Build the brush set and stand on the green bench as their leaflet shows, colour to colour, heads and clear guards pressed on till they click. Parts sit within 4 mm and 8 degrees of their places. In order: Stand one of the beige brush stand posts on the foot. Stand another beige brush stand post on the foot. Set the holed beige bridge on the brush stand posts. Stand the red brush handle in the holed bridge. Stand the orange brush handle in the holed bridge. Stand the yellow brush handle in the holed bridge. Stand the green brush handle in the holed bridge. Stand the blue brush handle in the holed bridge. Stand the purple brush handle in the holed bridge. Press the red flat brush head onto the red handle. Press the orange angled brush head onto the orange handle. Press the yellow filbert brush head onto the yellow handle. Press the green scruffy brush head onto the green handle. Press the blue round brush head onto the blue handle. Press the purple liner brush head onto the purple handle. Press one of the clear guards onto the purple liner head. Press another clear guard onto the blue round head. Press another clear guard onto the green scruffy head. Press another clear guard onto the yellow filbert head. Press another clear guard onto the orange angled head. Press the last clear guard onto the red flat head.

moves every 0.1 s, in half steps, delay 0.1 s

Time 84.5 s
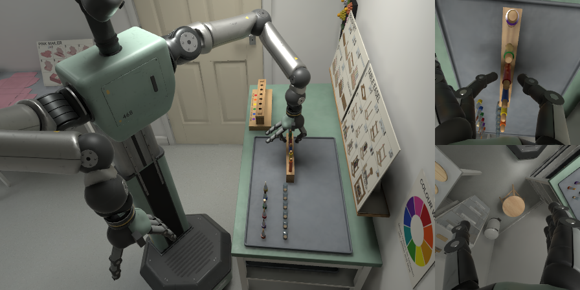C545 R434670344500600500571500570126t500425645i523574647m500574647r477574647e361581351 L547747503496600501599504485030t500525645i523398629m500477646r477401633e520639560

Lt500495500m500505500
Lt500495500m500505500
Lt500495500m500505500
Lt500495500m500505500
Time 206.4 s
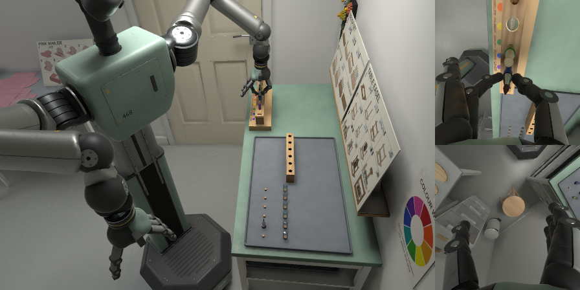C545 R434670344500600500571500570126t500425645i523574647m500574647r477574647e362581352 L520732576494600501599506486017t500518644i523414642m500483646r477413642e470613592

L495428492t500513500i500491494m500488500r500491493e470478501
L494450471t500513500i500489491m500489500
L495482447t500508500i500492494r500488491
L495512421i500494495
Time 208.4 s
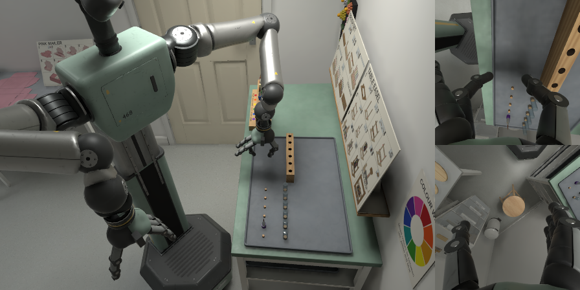C545 R434670344500600499571500570126t500425645i523574647m500574647r477574647e361581352 L514748481493600501599507486048t500533645i523397629m500468646r477398629e529640543

L491510395
L491508395
L491506397
L491506397
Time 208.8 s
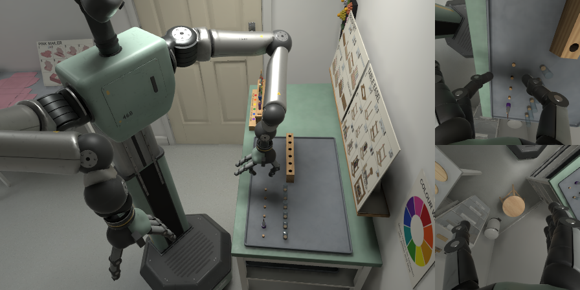C545 R434670343501600500571500570126t500425645i523574647m500574647r477574647e361581352 L512751457493600501599507486048t500533645i523397629m500468646r477398629e535646520

L493504397
L493502395
L491500395500502502500e491508395
L493502399e485504396
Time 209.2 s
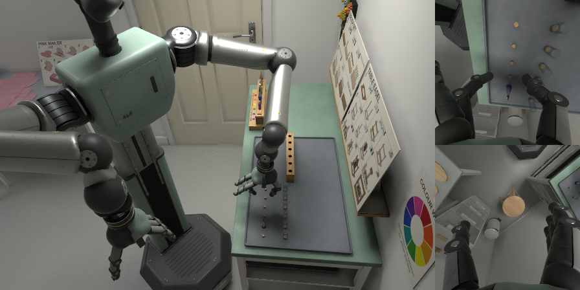C545 R434670343501600500571500570126t500425645i523574647m500574647r477574647e361581352 L511752434492600502599508486048t500533645i523397629m500468646r477398629e534649497

L494506407
L494510431
L496512459
L497508486
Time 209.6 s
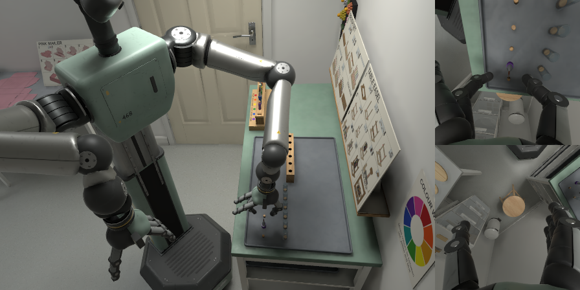C545 R433671343501600500571500570126t500425645i523574647m500574647r477574647e361581352 L510754418492600502599508485048t500533645i523397629m500468646r477398629e530651482

hold
hold
L500498502
L500500500t500499500m500501500
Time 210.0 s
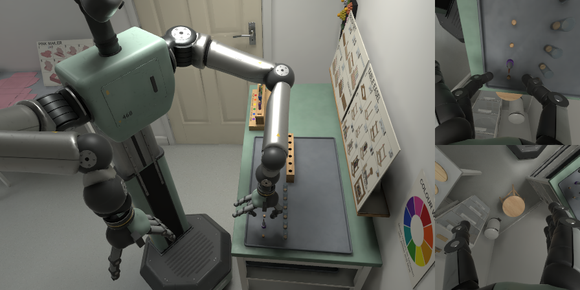C545 R434670343501600500571500570126t500425645i523574647m500574647r477574647e361581352 L510755418492600502599508485048t500533645i523397629m500468646r477398629e530652481

L500514500498500500500t500495500m500505500
L500530502
L500544504498502500500t500495500m500505500
L500552502t500495500m500505500
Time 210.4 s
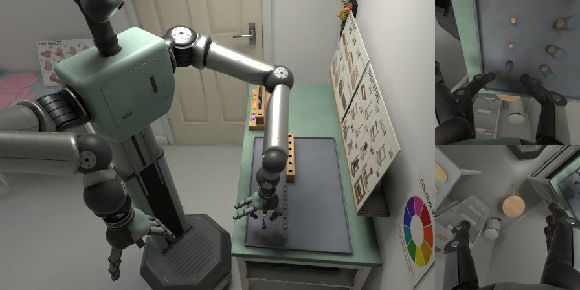C545 R434670343501600500571500570126t500425645i523574647m500574647r477574647e361581352 L510761417492600501598508485039t500529645i523397629m500473646r477398629e529655481

L502548502500500500500t500495500m500505500
L500536502t500495500m500505500
L498518502t500495500m500505500
Lt500495500m500505500
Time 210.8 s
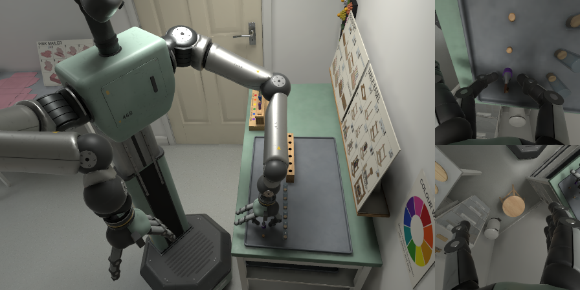C545 R434670343501600500571500570126t500425645i523574647m500574647r477574647e361581352 L510769417491600501598509484027t500524645i523397629m500479646r477398629e527659479

Lt500495500m500505500
L500498502t500495500m500505500
Lt500495500m500505500
Lt500495500m500505500
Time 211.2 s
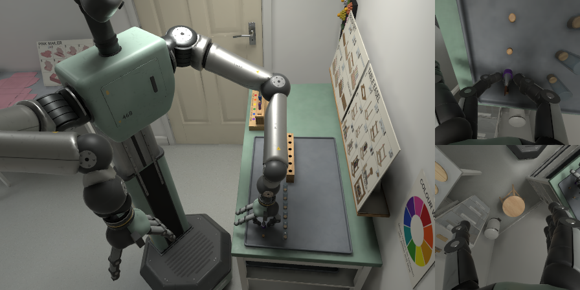C545 R434670343501600500571500570126t500425645i523574647m500574647r477574647e361581352 L510769417492600501598508485016t500518645i523397629m500484646r477398629e527659479

Lt500495500m500505500
Lt500500501m500501500
Lt500495498i500502502m500508497r500502502
Li500504504r500504503
Lt500493498i500505504m500509497r500505504
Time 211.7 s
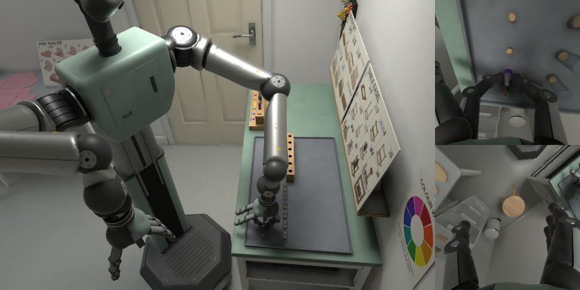C545 R434670343501600500571500570126t500425645i523574647m500574647r477574647e361581352 L510769417492600501598508485011t500516645i523399630m500487646r477399631e527659479

Lt500494498r500504503
Lr500503502
Li500502501m500509497r500502502
L500496502
L500482504
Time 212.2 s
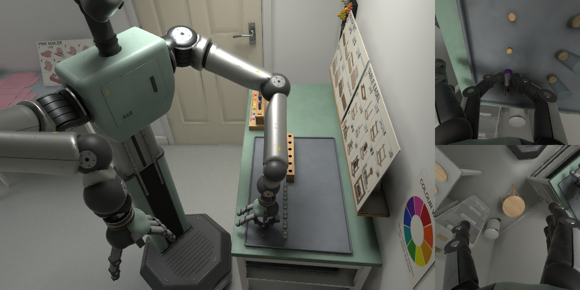C545 R434670343501600500571500570126t500425645i523574647m500574647r477574647e361581352 L510769417492600501598508485010t500515645i523404634m500487647r477403634e527659480

L499466508
L500450526t500494498i500501501m500510496
L500444548t500493497i500502502m500511495
L503454577t500492497m500512495r500501501
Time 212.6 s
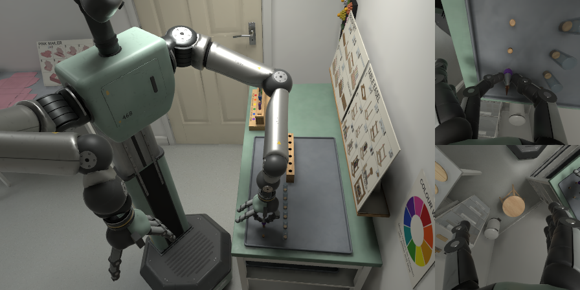C545 R434671343501600500571500570126t500425645i523574647m500574647r477574647e361581352 L510761421492600501598508485010t500515645i523405635m500488647r477404635e531654486

L503466599t500491496i500503502m500513494r500502501e525472586
L505474607t500490496i500503502m500515494r500501501
L505476607
L505478607t500489496i500503502m500517493r500502501
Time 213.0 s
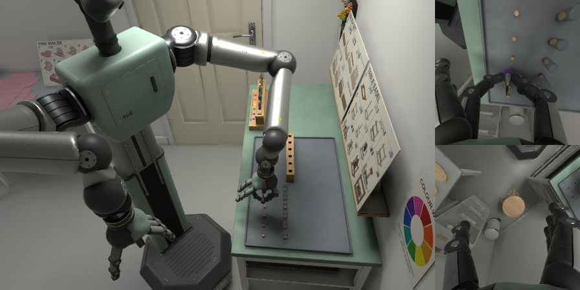C545 R434670344501600500571500570126t500425645i523574647m500574647r477574647e361581352 L511753442492600500598508485009t500515645i523408637m500488646r477405636e535648508

L503478605t500488495i500503502m500518492r500501500
L503478605t500487495i500503502m500519491r500501501
L505476605t500487494i500503502m500521490r500504503
L505476607
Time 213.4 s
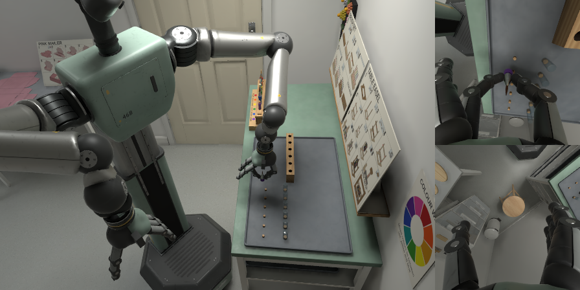C545 R434670343501600500571500570126t500425645i523574647m500574647r477574647e361581352 L513749465492600500598508485008t500514644i523411639m500488646r477406636e533643532

L503476607502498500500t500485493i500503502m500523488r500502501
L503476607i500503502m500524487r500501500
L503476605t500484493i500503502m500525487r500502501
L503476605500500500500t500483492i500503501m500526486r500504503
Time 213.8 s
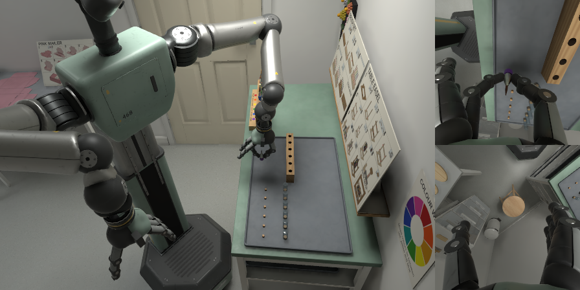C545 R434670344501600500571500570126t500425645i523574647m500574647r477574647e361581352 L514743488492600501599508485008t500514644i523414641m500488646r477410639e523636555

L503476607t500482492m500527485r500506503
L503476605t500482491i500502501m500528484r500504502
L503476603t500481491i500502501m500529484e421468577
L503476607t500480490i500503502m500530482r500504502e411472573
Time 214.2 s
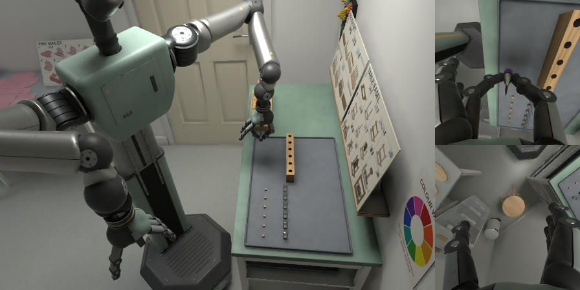C545 R434670344501600500571500570126t500425645i523574647m500574647r477574647e361581352 L515738512492600501599508485008t500514644i523417643m500489646r477416642e506627575

L503476605
L503476605i500503501m500531482r500505502
L503476607502498500500
L503476605
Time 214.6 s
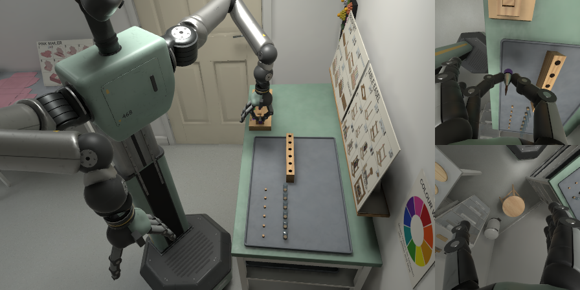C545 R434670344501600500571500570126t500425645i523574647m500574647r477574647e361581351 L517733535492600500599508486007t500514644i523421645m500489646r477421644e487620587

L503478605e427474526
L503478603e436478519
L502482597502500498500e449480512
L502496570
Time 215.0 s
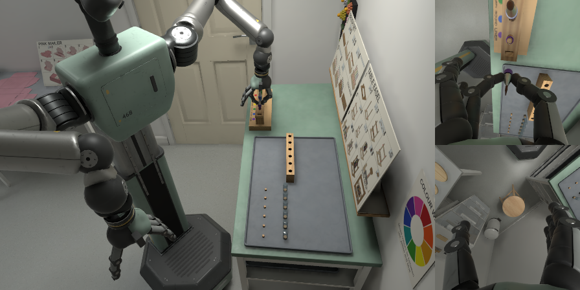C545 R434670344501600500571500570126t500425645i523574647m500574647r477574647e362581352 L518729558492600501599508486007t500514644i523422645m500489646r477422645e472615591

L500506544
L500506520
L497502506
hold
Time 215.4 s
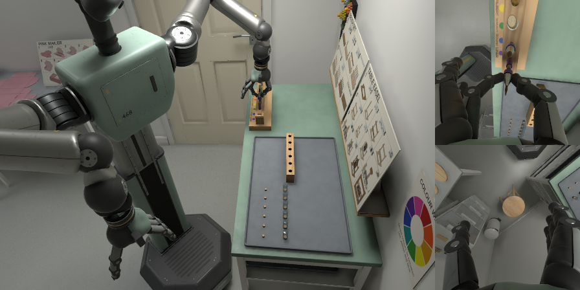C545 R434670344500600500571500570126t500425645i523574647m500574647r477574647e362581352 L519730566492600501599508486007t500514644i523422644m500489646r477422645e471614591

hold
hold
hold
L496498500
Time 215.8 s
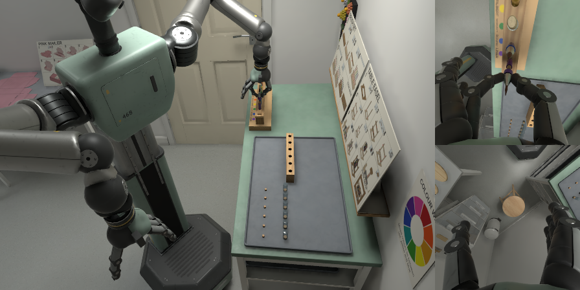C545 R434670344501600500571500570126t500425645i523574647m500574647r477574647e362581352 L519730566492600502599508486007t500514644i523422644m500489646r477422645e471614591

hold
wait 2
L498506498
L498512498498500502500
L500514500
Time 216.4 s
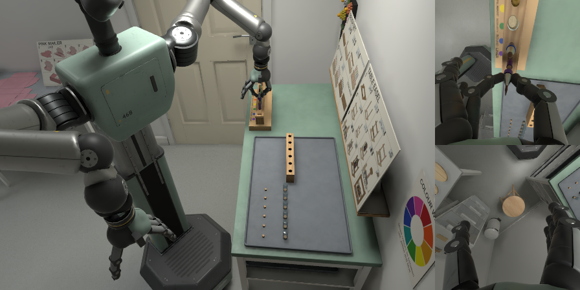C545 R434670344501600500571500570126t500425645i523574647m500574647r477574647e362581352 L518731566492600501599508486007t500514644i523422644m500489646r477422645e472614591

L500514502
L496512500
L496512500
L498512500
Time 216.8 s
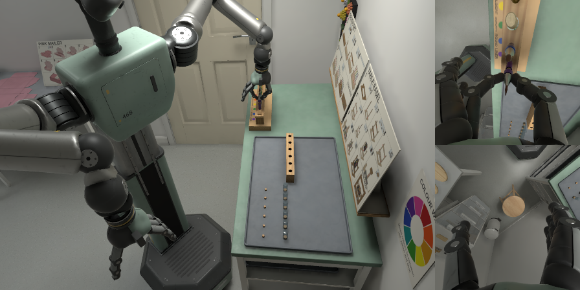C545 R434670344500600500571500570126t500425645i523574647m500574647r477574647e362581352 L519734566491600501599509486007t500514644i523422644m500489646r477422645e474615591

L496514500
L496516502
L498516502
L498514502
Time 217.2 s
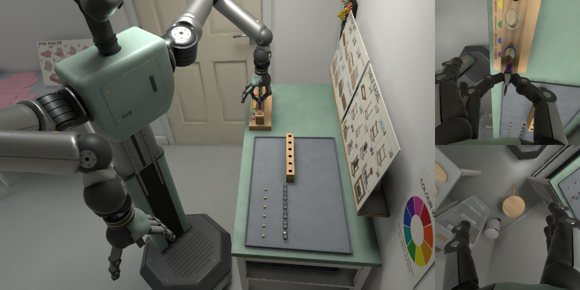C545 R433670343501600500571500570126t500425645i523574647m500574647r477574647e362581352 L519736566491600501599509486007t500513644i523422644m500488646r477422645e475616591

L498510502
hold
hold
L498506502t500490496m500517493e502508500
L498502502t500499500m500501500e498508502
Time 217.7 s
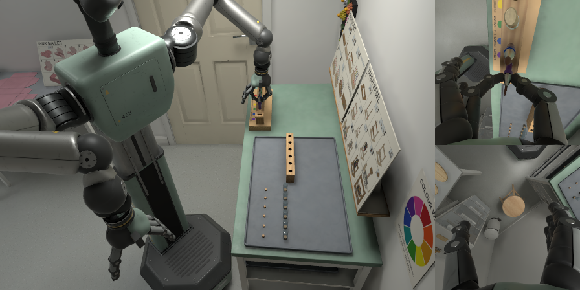C545 R433670343501600500571500570126t500425645i523574647m500574647r477574647e362581352 L519737566492600501599509486007t500513644i523422644m500488646r477422645e475617591

Lt500501500m500499500
L496500500
L496498500t500501500
L496494500t500502500m500500499
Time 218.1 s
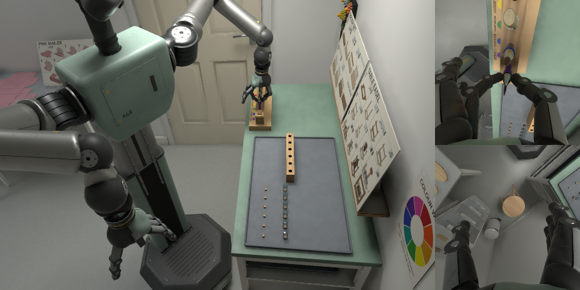C545 R434670344500600500571500570126t500425645i523574647m500574647r477574647e362581351 L519736566491600501599509486011t500515644i523422644m500486647r477422645e474617591

L496480500t500506500i500498499m500496500r500498499
L496462500t500511500i500488494m500490500r500488494
L496438498t500513500i500483491m500488500r500483490
L497426490t500513501i500486492m500488500r500484490e478478500
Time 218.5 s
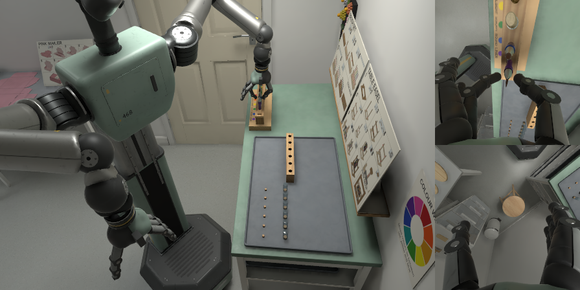C545 R434670344500600500571500570126t500425645i523574647m500574647r477574647e362581351 L519729565492600501599508486028t500524644i523411639m500478646r477412640e471613591

L499450468t500510500i500489492m500490500r500488491e496494500
L501486444t500506500r500492494e520510498
L505516420i500494494r500495496
L506532404i500496496
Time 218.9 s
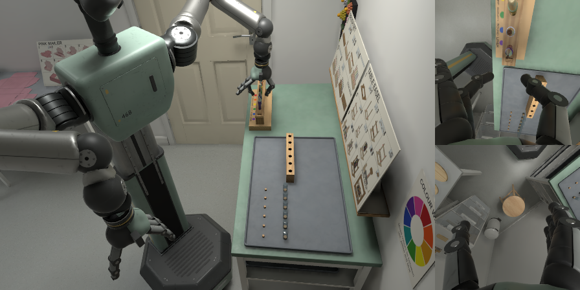C545 R433670344501600500571500570126t500425645i523574647m500574647r477574647e362581352 L519724554492600501599508486047t500533644i523402633m500468646r477399630e475614590

L505538398i500496496r500499499
L505538400i500498498
L503538398i500495496
L501536402
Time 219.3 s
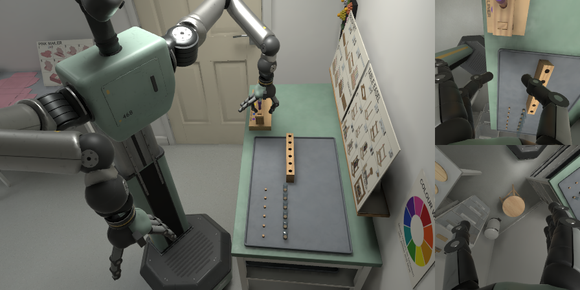C545 R434670344500600500571500570126t500425645i523574647m500574647r477574647e362581352 L521733532491600501599509486048t500533644i523402634m500468646r477398630e494621583

L503534400i500496496
L505532398500502498500i500497497
L505530396i500497497
L503530396
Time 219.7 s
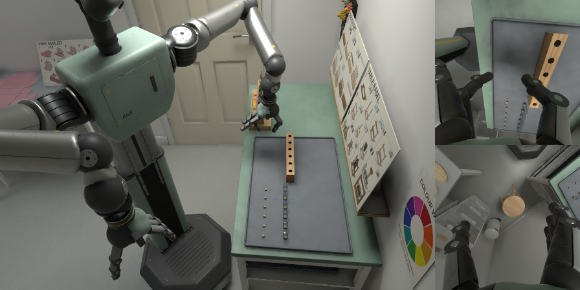C545 R434670344501600499571500570126t500425645i523574647m500574647r477574647e361581352 L522740509492600502599508486048t500533644i523401632m500468646r477398629e513630569

L503528396498500498500
L503524398
L503522396i500496496e559530401
L503520396e551530394
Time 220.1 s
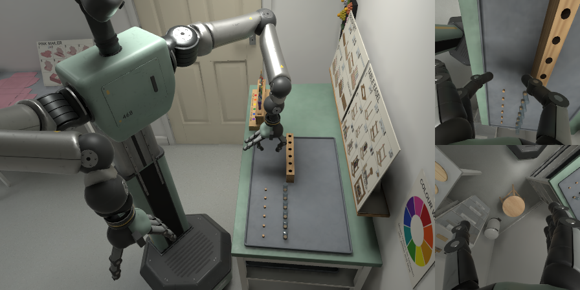C545 R434670344500600499571500570126t500425645i523574647m500574647r477574647e361581352 L523747486492600501599508486048t500533644i523400631m500468646r477398629e527638549

L507518394e541530397
L503518396e533528396
L503514394
L503512396
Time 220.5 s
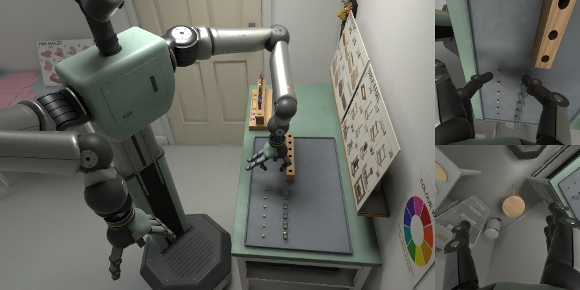C545 R434670343500600500571500570126t500425645i523574647m500574647r477574647e361581352 L525751462492600501599508486048t500533644i523400631m500468646r477398629e534644526

L503510394
L505508394
L505506394
L503504392498502498500
